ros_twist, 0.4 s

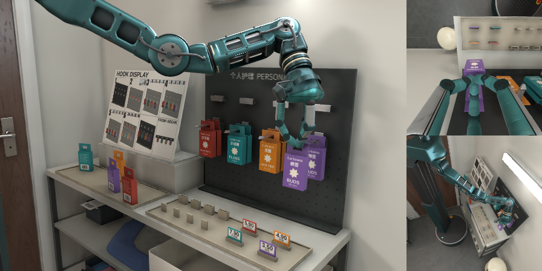R 642 -153 252, 3 3 -100, -9 100 3, 0, tips 0 -6 152, 7 4 152, -10 6 153. Base. Camera 265 -838 427, 22 95 -21, 97 -23 0

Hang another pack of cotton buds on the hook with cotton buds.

twist: {linear: {x: 0.017, y: 0.010, z: 0.005}, angular: {x: -0.01, y: -0.04, z: -0.07}}
gripper: {position: 0.000}
thumb: {thumb_x: 0.000, thumb_y: 0.000, thumb_z: 0.000}
index: {index_x: 0.000, index_y: 0.000, index_z: 0.000}
middle: {middle_x: 0.000, middle_y: 0.000, middle_z: 0.000}
cmd_vel: {linear: {x: 0.000, y: 0.000}, angular: {z: 0.000}}
